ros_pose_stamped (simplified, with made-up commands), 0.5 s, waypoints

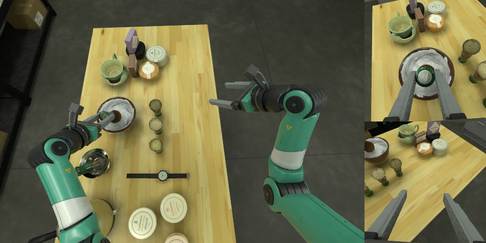R 457 -262 237, 66 25 -71, 37 -93 0, 70. L 587 111 158, 57 -41 -72, -58 -81 0, 33. Base. Head -26 69. Camera 250 -24 736, 33 -16 -93, -44 -90 0
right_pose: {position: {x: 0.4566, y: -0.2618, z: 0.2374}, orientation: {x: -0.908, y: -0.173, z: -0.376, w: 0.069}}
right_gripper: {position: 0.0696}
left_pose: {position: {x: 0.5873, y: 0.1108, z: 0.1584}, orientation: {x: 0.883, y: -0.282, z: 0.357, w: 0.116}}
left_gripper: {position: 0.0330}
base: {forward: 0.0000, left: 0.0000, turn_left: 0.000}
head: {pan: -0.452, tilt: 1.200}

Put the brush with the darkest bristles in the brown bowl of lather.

right_pose: {position: {x: 0.4568, y: -0.2618, z: 0.2374}, orientation: {x: -0.908, y: -0.173, z: -0.376, w: 0.069}}
left_pose: {position: {x: 0.5862, y: 0.1122, z: 0.0986}, orientation: {x: 0.883, y: -0.281, z: 0.358, w: 0.115}}
left_gripper: {position: 0.0172}
head: {pan: -0.450, tilt: 1.200}
